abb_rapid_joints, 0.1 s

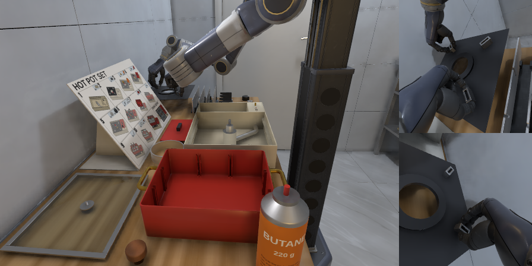R joints 44 43 -23 64 45 -79 -70, 582 -402 84, 14 -15 -98, 73 69 0, 8, tips 15 34 124, 23 57 126, 6 58 125, -10 41 57, -22 41 52. L joints -19 60 -74 66 33 -60 40, 437 -248 84, 0 -1 -100, -69 72 -1, 13, tips 17 -28 124, 18 -67 125, 6 -44 63, -10 -42 57, -22 -41 52. Torso joints 610. Base. Camera 210 845 399, 11 -89 -43, -99 -10 -5
T_ROB_R: MoveAbsJ [44.3,43.1,-22.6,64.2,45.4,-79.2,-70.0], vmax, fine, tool0;
T_ROB_R: g_MoveTo 8.2;
T_ROB_R: Set_thumb [14.6,34.4,124.1];
T_ROB_R: Set_index [23.2,57.4,125.7];
T_ROB_R: Set_middle [6.4,57.8,124.9];
T_ROB_R: Set_ring [-9.7,41.1,56.7];
T_ROB_R: Set_little [-21.6,41.0,51.7];
T_ROB_L: MoveAbsJ [-18.8,60.0,-73.9,65.8,33.4,-60.2,39.8], vmax, fine, tool0;
T_ROB_L: g_MoveTo 13.2;
T_ROB_L: Set_thumb [16.7,-27.6,124.2];
T_ROB_L: Set_index [17.7,-67.2,125.5];
T_ROB_L: Set_middle [6.3,-44.3,63.4];
T_ROB_L: Set_ring [-9.7,-41.7,56.7];
T_ROB_L: Set_little [-21.6,-40.8,51.5];
Set_torso [610.0];
Set_base [0.0,0.0,0.0];

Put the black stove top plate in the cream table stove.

T_ROB_R: MoveAbsJ [45.4,45.1,-22.2,70.1,45.8,-85.7,-65.8], vmax, fine, tool0;
T_ROB_R: g_MoveTo 0.0;
T_ROB_R: Set_thumb [18.1,62.3,112.4];
T_ROB_R: Set_index [20.4,41.1,119.1];
T_ROB_R: Set_middle [5.3,44.6,118.1];
T_ROB_R: Set_ring [-9.8,41.0,56.5];
T_ROB_R: Set_little [-21.5,41.8,50.9];
T_ROB_L: MoveAbsJ [-18.3,63.7,-72.7,70.8,36.0,-66.4,40.7], vmax, fine, tool0;
T_ROB_L: g_MoveTo 0.0;
T_ROB_L: Set_thumb [18.2,-55.1,114.2];
T_ROB_L: Set_index [19.3,-40.4,115.6];
T_ROB_L: Set_middle [6.3,-44.5,62.9];
T_ROB_L: Set_ring [-10.7,-42.7,55.7];
T_ROB_L: Set_little [-21.3,-41.0,51.3];
Set_base [-0.1,0.0,0.0];
